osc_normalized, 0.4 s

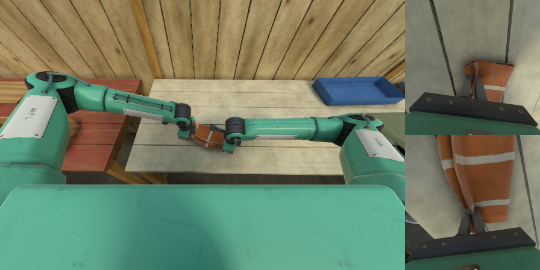R 436 -130 820, 14 -5 -99, 94 -30 15, 10. L 503 70 821, 14 -5 -99, 94 -29 15, 10. Base. Head 0 58. Camera 123 0 1438, 53 0 -85, 0 -100 0

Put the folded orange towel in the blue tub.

[0.034, -0.012, 0.059, -0.009, -0.001, 0.003, 0.91, 0.044, -0.016, 0.062, 0.007, -0.005, 0.001, 0.91, 0.000, 0.000, 0.000, 0.000, 0.000]
